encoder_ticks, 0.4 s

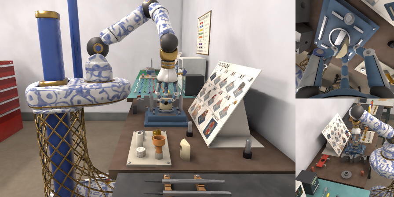R joints -2 52 -64 116 60 62 10, 347 -265 104, 1 13 -99, -25 -96 -13, 19, tips 0 -18 147, 14 8 145, -15 9 146. Torso joints 572. Base. Camera 58 -1147 337, 22 95 -24, 97 -23 -1
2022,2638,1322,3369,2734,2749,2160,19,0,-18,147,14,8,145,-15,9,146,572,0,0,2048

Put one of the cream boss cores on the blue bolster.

2024,2636,1333,3377,2751,2734,2142,4,0,-4,140,6,-3,139,-6,-3,139,572,0,0,2048
